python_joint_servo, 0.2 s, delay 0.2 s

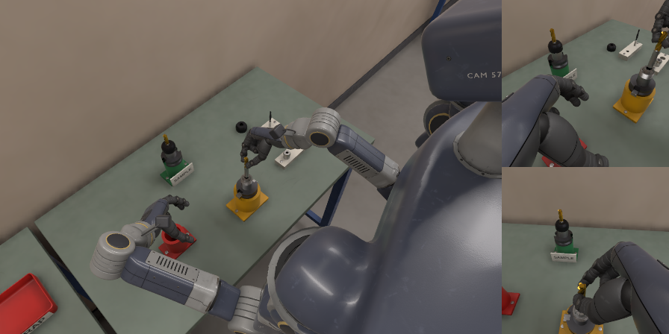R joints 8 2 -31 120 1 -73 49, 441 -22 222, 14 55 -82, 97 -24 1, 0, tips 16 36 123, 17 58 125, 7 45 63, -10 43 56, -22 42 51. L joints 20 21 7 90 49 -106 -28, 443 194 183, -28 -50 -82, -87 50 -1, 81, tips 15 1 124, 23 -95 126, 6 -94 126, -10 -41 66, -22 -39 59. Torso joints 768. Base. Camera 56 350 962, 40 -40 -82, -72 -69 -1
right.servo_j([0.144, 0.040, -0.547, 2.097, 0.012, -1.271, 0.861])
right.gripper.move(0.000)
right.move_thumb(0.016, 0.036, 0.123)
right.move_index(0.017, 0.058, 0.125)
right.move_middle(0.007, 0.045, 0.063)
right.move_ring(-0.010, 0.043, 0.056)
right.move_little(-0.022, 0.042, 0.051)
left.servo_j([0.345, 0.361, 0.124, 1.570, 0.862, -1.852, -0.489])
left.gripper.move(0.081)
left.move_thumb(0.015, 0.001, 0.124)
left.move_index(0.023, -0.095, 0.126)
left.move_middle(0.006, -0.094, 0.126)
left.move_ring(-0.010, -0.041, 0.066)
left.move_little(-0.022, -0.039, 0.059)
torso.move(0.768)
base.move(0.000, 0.000, 0.000)

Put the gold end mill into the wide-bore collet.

right.servo_j([0.150, 0.020, -0.541, 2.074, 0.014, -1.231, 0.844])
right.gripper.move(0.001)
right.move_thumb(0.018, 0.050, 0.118)
right.move_index(0.018, 0.044, 0.119)
right.move_ring(-0.010, 0.043, 0.055)
right.move_little(-0.021, 0.042, 0.051)
left.move_index(0.023, -0.095, 0.125)
